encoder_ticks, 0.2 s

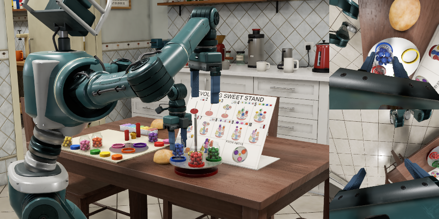R joints 129 76 -96 113 -68 115 -139, 339 -362 370, -1 0 -100, 0 100 0, 110. L joints 88 32 -102 98 87 -77 -3, 461 116 101, 0 0 -100, 93 36 0, 49. Torso joints 363. Base. Camera -233 -1522 575, 36 92 -18, 93 -37 -2
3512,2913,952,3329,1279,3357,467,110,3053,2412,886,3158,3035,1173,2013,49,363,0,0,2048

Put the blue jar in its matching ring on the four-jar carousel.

3513,2912,953,3327,1280,3359,467,110,3054,2407,864,3153,3034,1194,2013,39,362,0,0,2048
